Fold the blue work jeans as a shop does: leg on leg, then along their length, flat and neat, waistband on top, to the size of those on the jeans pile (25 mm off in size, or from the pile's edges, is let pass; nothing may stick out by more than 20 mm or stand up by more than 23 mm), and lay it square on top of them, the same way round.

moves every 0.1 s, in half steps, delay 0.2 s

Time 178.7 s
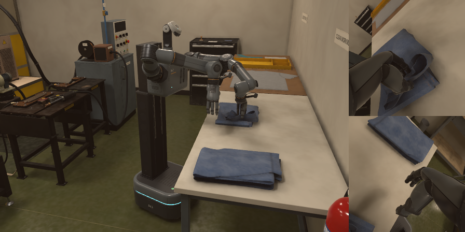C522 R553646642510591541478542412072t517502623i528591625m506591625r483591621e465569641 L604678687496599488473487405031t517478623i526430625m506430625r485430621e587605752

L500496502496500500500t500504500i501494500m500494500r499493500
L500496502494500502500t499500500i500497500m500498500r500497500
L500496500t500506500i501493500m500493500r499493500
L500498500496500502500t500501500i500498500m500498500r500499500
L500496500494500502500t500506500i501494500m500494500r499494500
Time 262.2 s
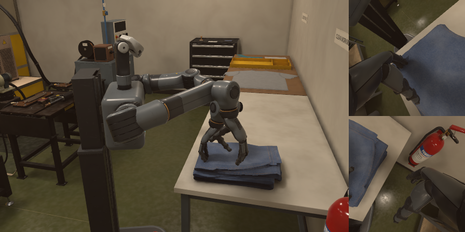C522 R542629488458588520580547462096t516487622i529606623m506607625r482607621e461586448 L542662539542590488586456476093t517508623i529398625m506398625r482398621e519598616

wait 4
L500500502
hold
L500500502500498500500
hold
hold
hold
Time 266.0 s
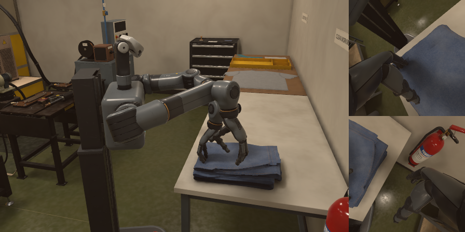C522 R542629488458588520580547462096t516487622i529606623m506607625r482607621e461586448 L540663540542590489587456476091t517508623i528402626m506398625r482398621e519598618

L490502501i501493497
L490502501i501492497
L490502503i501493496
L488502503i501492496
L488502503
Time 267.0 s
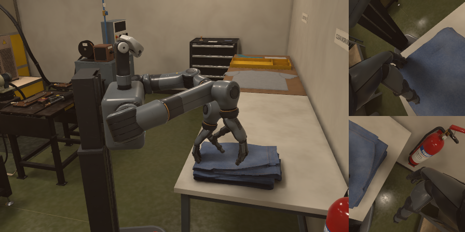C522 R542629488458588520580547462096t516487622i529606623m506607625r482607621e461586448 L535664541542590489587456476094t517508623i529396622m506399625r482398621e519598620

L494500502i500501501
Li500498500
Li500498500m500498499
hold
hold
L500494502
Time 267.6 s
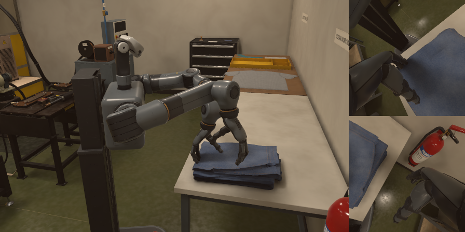C522 R542629488458588520580547462096t516487622i529606623m506607625r482607621e461586448 L534664541542590489587456476093t517508623i529398625m506398624r482398621e519598620

L498486502
L498478502
L500472502i500501500m500500501
L500466502m500501501
L498464502
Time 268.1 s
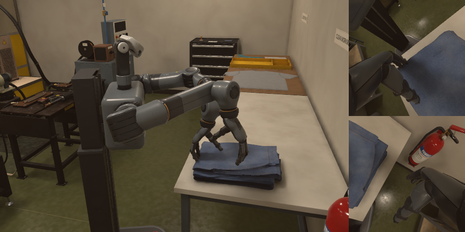C522 R542629488458588520580547462096t516487622i529606623m506607625r482607621e461586448 L533660542542590489587456476094t517508623i529398625m506397624r482398621e519596621

L496464506500502498500
L494466508500504498500
L491462510498504498500
L487460513498504498500
L485460517500506498500
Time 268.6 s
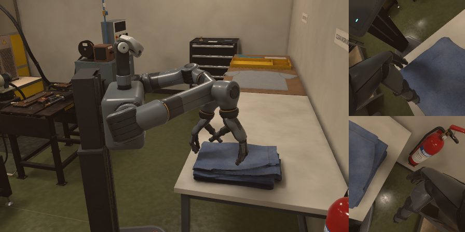C522 R542629488458588520580547462096t516487622i529606623m506607625r482607621e461586448 L532650543543589487586455475093t517508623i529399625m506398625r482398621e518591623

L483460517
L483460515500504500500
L485466515500504498500
R500500500500502500500 L487470513500504498500
L489476511500504498500
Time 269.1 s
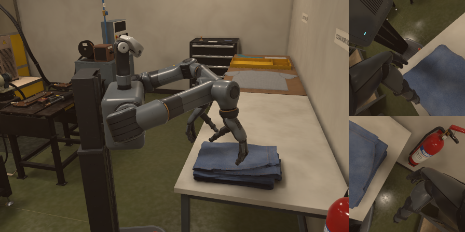C522 R542629488458588520580547462096t516487622i529606623m506607625r482607621e461586448 L528639548544588485583453471093t517508623i529399625m506398625r482398621e517586629

R500500500500500500500 L494486508500504500500
hold
hold
hold
hold
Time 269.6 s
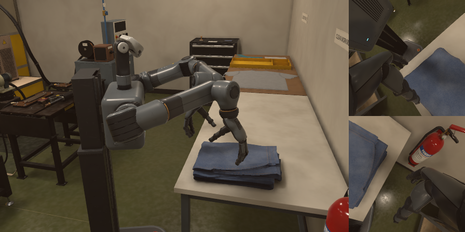C522 R542629488458588520580547462096t516487622i529606623m506607625r482607621e461586448 L527636549544588484583453469093t517508623i529399625m506398625r482398621e516584630

hold
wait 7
L497498514498510498500
L495496526498522498500t499501500i500499500m500499500
R500498502 L494494536498526498500
L494494540498528498500t500501500i500499500r500499500
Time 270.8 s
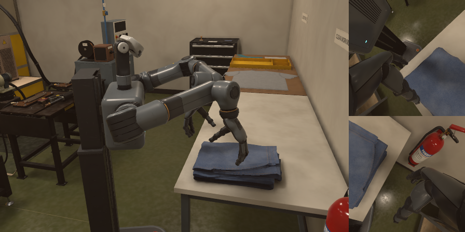C522 R542629488458588520580547462096t516487622i529606623m506607625r482607621e461586448 L526636552544588479579452463094t517508623i529398624m506398625r482398621e516584634

L493494544498528500500
L493494548498526500500t500501500m500499500
L493494550498526498500
L491494552498526498500t500501500i500499500m500499500r500499500
L491492554500526498500
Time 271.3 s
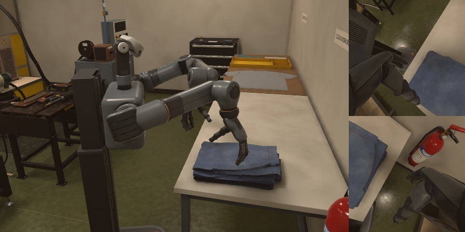C522 R542629488458588520580547462096t516487622i529606623m506607625r482607621e461586448 L524634563538586466566449445096t517510623i529397624m506397625r482397621e513585647

L491492556500528500500t500501500m500499500r500499500
L491492556498528500500
L491494556498526498500t500501500i500499500m500499500r500499500
L493492556500526498500
L491492556500526500500t500501500i500499500m500499500r500499500
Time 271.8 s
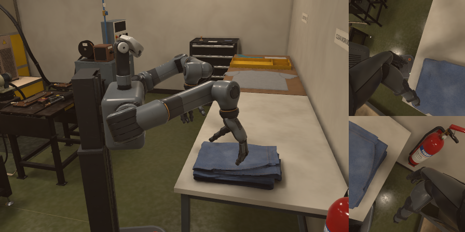C522 R542629488458588520580547462096t516487622i529606623m506607625r482607621e461586448 L521632578530585456549447431096t517511623i529396624m506396625r482396621e505587663

L491494552498526500500i500499500
L493494550498526498500i500499500m500499500r500499500
L493492548498526498500
L493494544498526500500t500501500m500499500e452498541
L496494540498528500500
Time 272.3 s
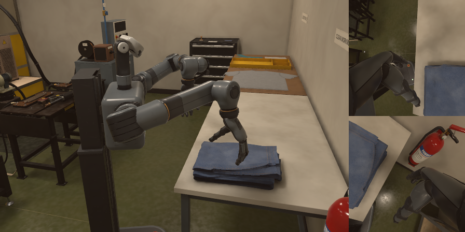C522 R542629488458588520580547462096t516487622i529606623m506607625r482607621e461586448 L519630592519583448530444422096t517512622i529396624m506394625r482394621e493589677

L496494536498528498500i500498499m500499499r500499500
L496496530498526498500m500499500
L497498524500524498500m500499500
L499498514500516500500
hold
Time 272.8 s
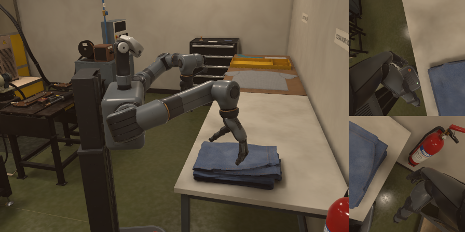C522 R542629488458588520580547462096t516487622i529606623m506607625r482607621e461586448 L517629601506582443508443419096t517513622i529398625m506393625r482393621e482589686

L502500500500500500500
L500500500
hold
hold
hold
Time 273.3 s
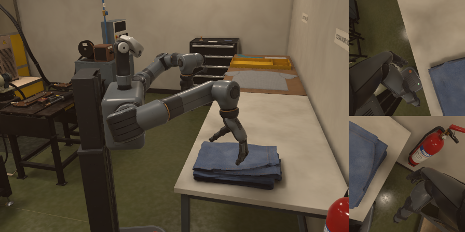C522 R542629488458588520580547462096t516487622i529606623m506607625r482607621e461586448 L517629602505582443506442418096t517513622i529398625m506393625r482393621e481589686

hold
hold
hold
hold
hold
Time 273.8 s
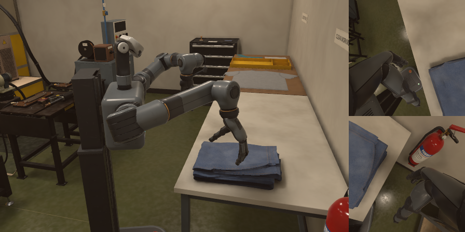C522 R542629488458588520580547462096t516487622i529606623m506607625r482607621e461586448 L517629602505582443506442418096t517513622i529398625m506393625r482393621e481589686

hold
hold
hold
hold
hold
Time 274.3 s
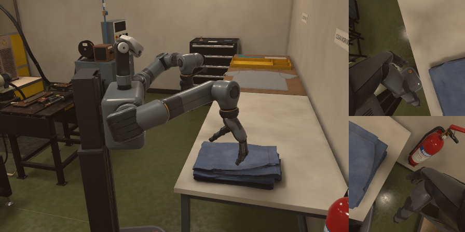C522 R542629488458588520580547462096t516487622i529606623m506607625r482607621e461586448 L517629602505582443506442418096t517513622i529398625m506393625r482393621e481589686

done
